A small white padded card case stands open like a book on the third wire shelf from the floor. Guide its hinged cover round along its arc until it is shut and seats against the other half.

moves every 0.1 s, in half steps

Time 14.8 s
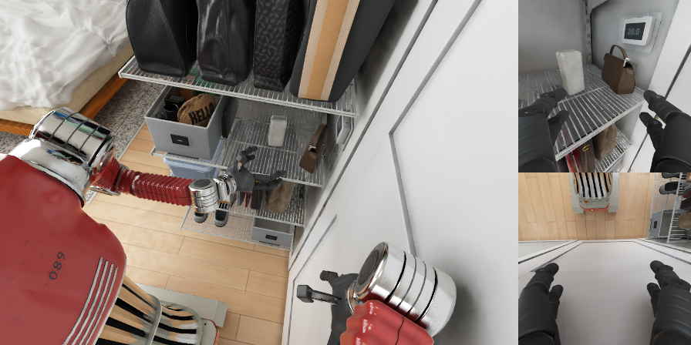C553 R542627267500600500517500598126t518426647i518574647m482574647r482426647e492578203 L515656379572522566568499427111t518564647i518437647m482437647r482563647e396661362

Lt500508500i500489499m500489499r500511499
Lt500507500
Lm500497500
Li500499500r500501500
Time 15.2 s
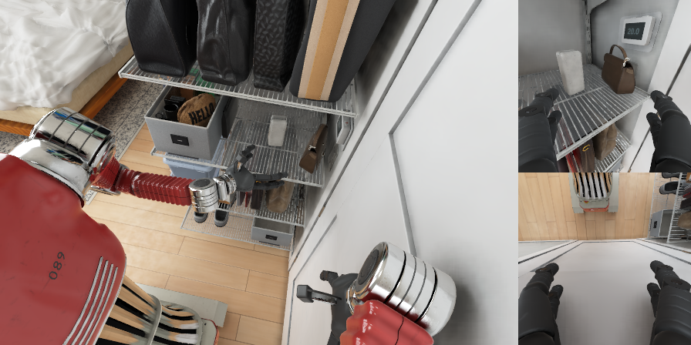C553 R542627267500600500517500598126t518426647i518574647m482574647r482426647e492578203 L515656379572522566568499427126t518574647i518426646m482426646r482574646e396661362

hold
hold
hold
hold
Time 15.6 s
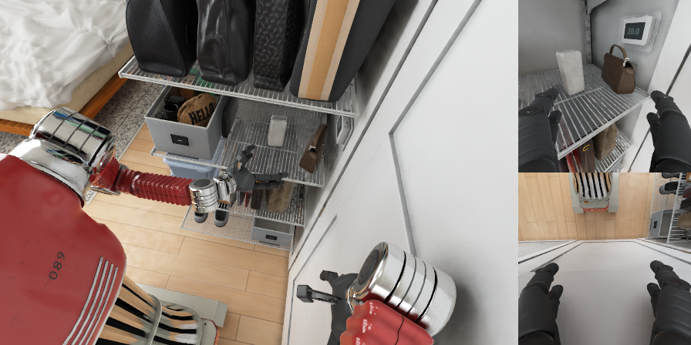C553 R542627267500600500517500598126t518426647i518574647m482574647r482426647e492578203 L515656379572522566568499427126t518574647i518426646m482426647r482574646e396661362

hold
hold
hold
hold
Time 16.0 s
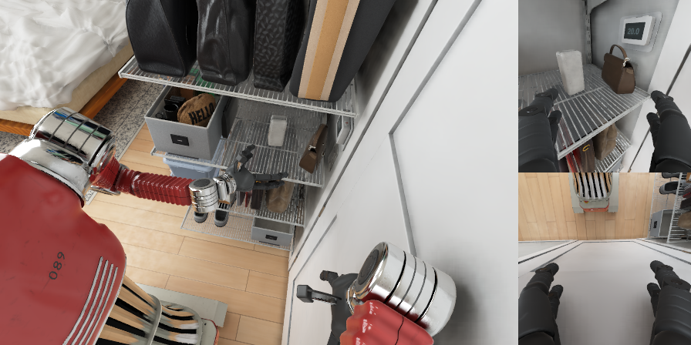C553 R542627267500600500517500598126t518426647i518574647m482574647r482426647e492578203 L515656379572522566568499427126t518574647i518426646m482426647r482574646e396661362

done
